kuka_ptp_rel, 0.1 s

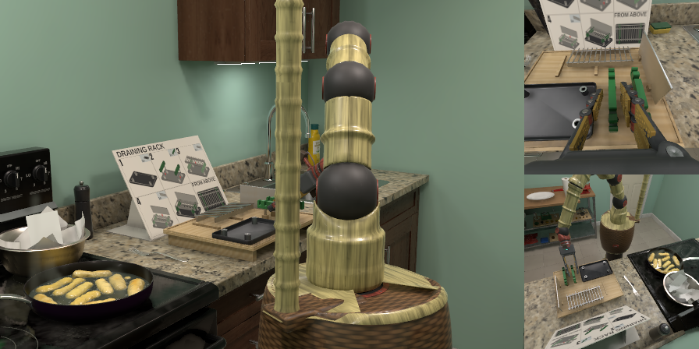R joints 40 25 30 90 86 46 44, 673 -278 92, 73 33 -60, 41 -91 1, 36. Torso joints 276. Base. Camera -945 851 579, 82 -54 -20, -55 -83 0

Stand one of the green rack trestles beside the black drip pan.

GRIP(0.0)
